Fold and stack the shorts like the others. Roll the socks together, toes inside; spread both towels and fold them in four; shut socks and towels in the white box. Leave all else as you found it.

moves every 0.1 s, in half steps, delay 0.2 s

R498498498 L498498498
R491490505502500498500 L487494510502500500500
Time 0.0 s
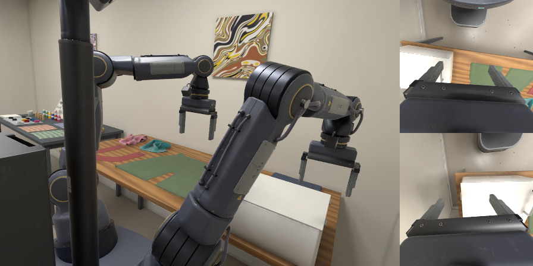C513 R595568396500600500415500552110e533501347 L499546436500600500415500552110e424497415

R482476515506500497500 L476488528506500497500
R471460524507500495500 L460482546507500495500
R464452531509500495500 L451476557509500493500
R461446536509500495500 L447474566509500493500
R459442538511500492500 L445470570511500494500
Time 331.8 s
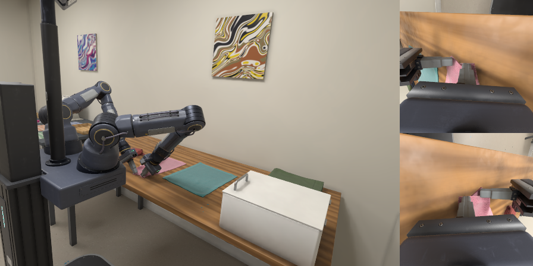C513 R428634537448580532432439542000e494537471 L417634543552580469432560542000e349524587

R500504500 L500504498
L498504498
hold
hold
L498504500
L498506500
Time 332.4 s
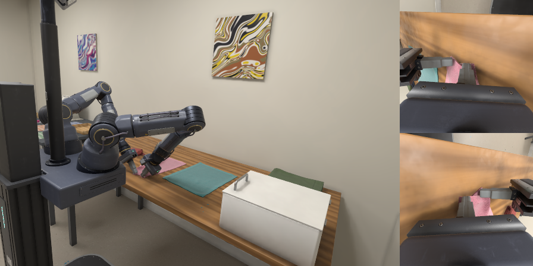C513 R428635537448580532432439542000e494537471 L417635543552580469432560542000e350525588

L498506498
hold
hold
R499502496 L492506501
R501502496 L486504502
R503502494 L480504503
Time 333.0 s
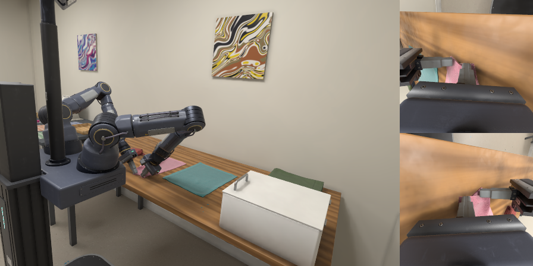C513 R428635537448579532432439541000e494537471 L417635543552579469432561542000e349525588

R503502492 L476504503
R503502490 L474502504
R505500489 L473502506
R505500489 L473502506
R505500489 L471502506
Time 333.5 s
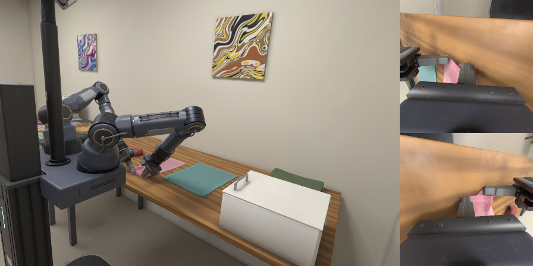C513 R429635535448579532432439541000e495537469 L412635544552580469432561542000e344525589

R505500489 L471502506
R505500489 L471502506
R505502489 L471502506
R505502489 L471502506
R505500489 L471502506
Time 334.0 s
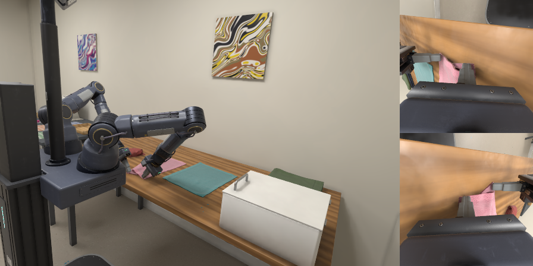C513 R430635533448580532432439541000e495537466 L406635546552580469432561542000e337525590

R505500491 L473502506
R503500492 L475502506
R503502492 L477502505
R503502492 L480502505
R503500494 L482502502
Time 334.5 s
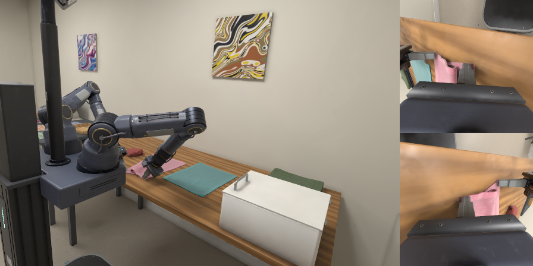C513 R432635531448580532432439541000e496538463 L400635548552580469432560542000e329526591

hold
hold
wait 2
R499500496 L492502501
R501502496 L486502504
R501502494 L480502505
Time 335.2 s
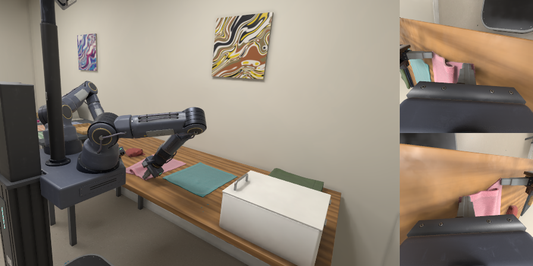C513 R432635531448580532432439542000e496538462 L398635548552580469432560542000e326526591

R503500494 L477502505
R503500492 L477502505
R503500492 L475502508
R503502492 L473502508
R503500492 L471502508
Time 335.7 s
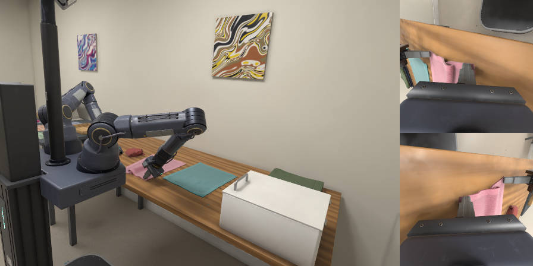C513 R433635529448579532432439542000e496538460 L393635550552580469432561542000e319526591

R503500490 L471502508
R503500490 L471502508
R503502492 L471502508
R503500492 L471502508
R503500492 L471502510
